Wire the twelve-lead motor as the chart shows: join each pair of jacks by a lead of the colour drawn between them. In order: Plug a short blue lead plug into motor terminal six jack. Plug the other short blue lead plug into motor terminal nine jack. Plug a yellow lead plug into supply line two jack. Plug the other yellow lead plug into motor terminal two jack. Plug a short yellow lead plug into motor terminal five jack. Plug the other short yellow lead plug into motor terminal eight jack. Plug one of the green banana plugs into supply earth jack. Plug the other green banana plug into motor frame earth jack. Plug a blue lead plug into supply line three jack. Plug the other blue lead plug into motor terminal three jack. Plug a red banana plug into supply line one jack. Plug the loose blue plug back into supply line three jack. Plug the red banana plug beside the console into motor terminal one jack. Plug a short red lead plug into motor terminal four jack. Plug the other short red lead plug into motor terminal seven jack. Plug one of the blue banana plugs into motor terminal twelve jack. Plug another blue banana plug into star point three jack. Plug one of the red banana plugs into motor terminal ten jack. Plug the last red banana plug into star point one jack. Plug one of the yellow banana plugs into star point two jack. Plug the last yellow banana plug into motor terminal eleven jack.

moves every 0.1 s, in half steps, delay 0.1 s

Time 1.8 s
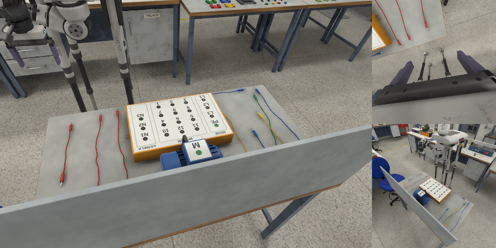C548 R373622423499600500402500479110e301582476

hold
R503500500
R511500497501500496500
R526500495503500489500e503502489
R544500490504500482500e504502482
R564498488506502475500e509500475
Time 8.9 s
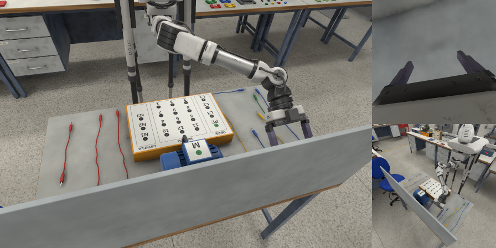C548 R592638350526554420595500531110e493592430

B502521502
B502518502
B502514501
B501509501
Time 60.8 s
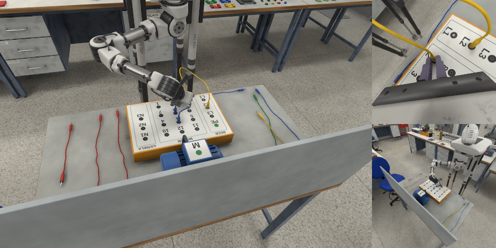C548 R507671439527577558591500458011e418624460

hold
hold
R497488494
R493466484
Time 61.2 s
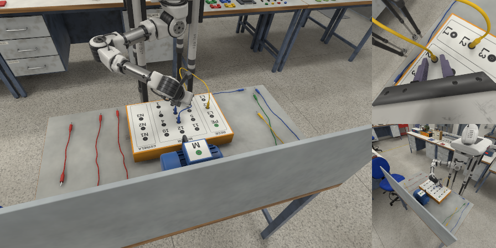C548 R506671439527577558591500458030e418624460

R490436473
R492412460499498501500
R513408451494496503500e534430464
R551422444484492507500
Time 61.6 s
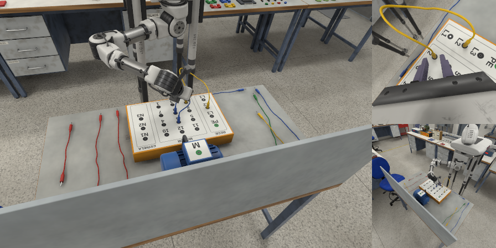C548 R505660434526577558591500458030e420619458

R585446444476488510500
R605470450470484512500e594448427
R609490454466482514500e597450436
R609498460462480512500e598450446
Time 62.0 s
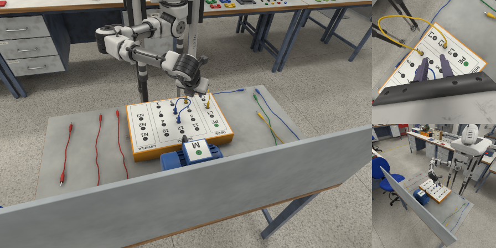C548 R519648423517586548594500465030e434606446

R606504463457480511500e597456456
R604504463455480511500e592458465
R599506464453480509500e591460473
R598508463452478508500e586464480
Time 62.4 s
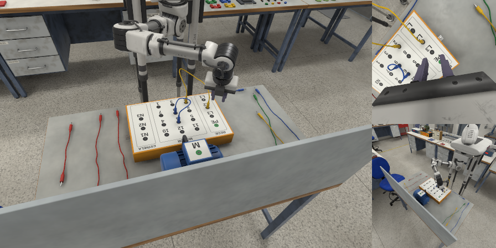C548 R540647415504597524598501479030e454597436

R595514466450478507500e585470484
R594516464450478504500e581476488
R592522465450478501500e575482491
R592524463449478500500e572488494
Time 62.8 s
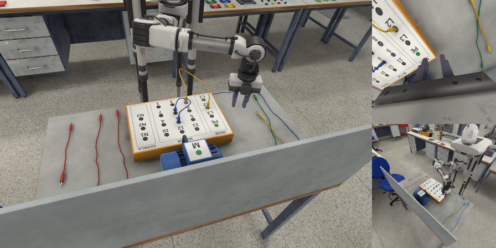C548 R560649408499600491600501494030e471590432

R591528464451478498500e571494495
R589532463452478497500e568502495
R591536461452478494500e568510495
R592542460452478494500e568520495
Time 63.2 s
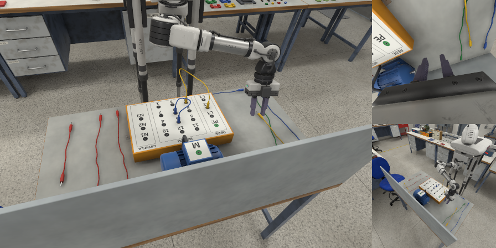C548 R578654401503591459600500509030e486589431

R592544460453478493500e569528496
R595546460456480490500e569538496
R597550458461482488500e574548498
R598556457465482490500
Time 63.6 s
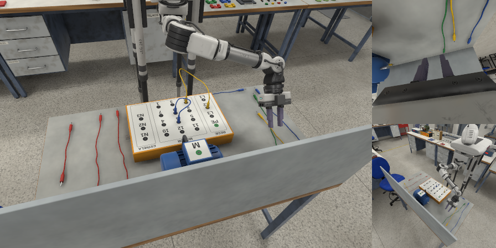C548 R597661393516574435597501524030e500594431

R588564458469484491500
R571568464476488493500
R548564472486494494500
R527556482492496497500
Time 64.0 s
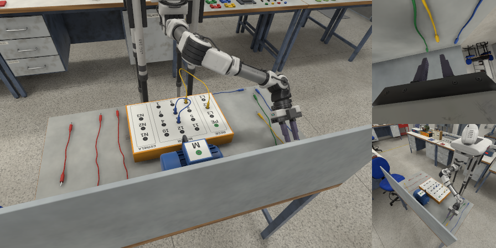C548 R615672385527558423594501534030e514606431

R510542490
hold
R499506499
hold
